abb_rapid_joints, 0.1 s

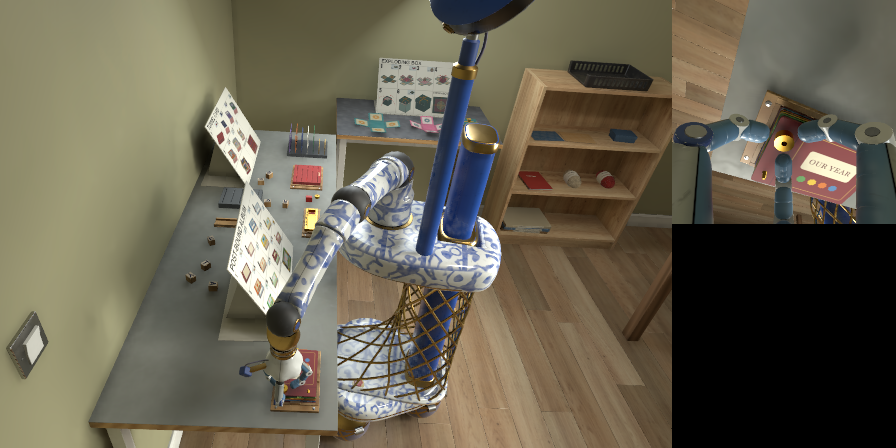R joints -74 74 -2 45 2 62 158, 247 606 41, 0 -1 -100, 6 -100 1, 32, tips 0 -25 132, 21 12 132, -21 12 132. Torso joints 592. Base. Camera 67 1292 1060, 10 -80 -59, -98 -17 7
MoveAbsJ [-73.6,73.5,-2.1,44.8,2.3,62.1,158.5], vmax, fine, tool0;
g_MoveTo 32.4;
Set_thumb [0.0,-24.5,132.0];
Set_index [20.8,11.8,132.4];
Set_middle [-21.2,11.6,132.0];
Set_torso [592.5];
Set_base [0.0,0.0,0.0];

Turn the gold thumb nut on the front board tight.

MoveAbsJ [-72.7,73.2,0.3,45.1,-0.4,62.1,144.5], vmax, fine, tool0;
g_MoveTo 32.5;
Set_thumb [0.0,-24.4,132.0];
Set_index [20.9,11.9,132.3];
Set_middle [-21.8,12.4,132.3];
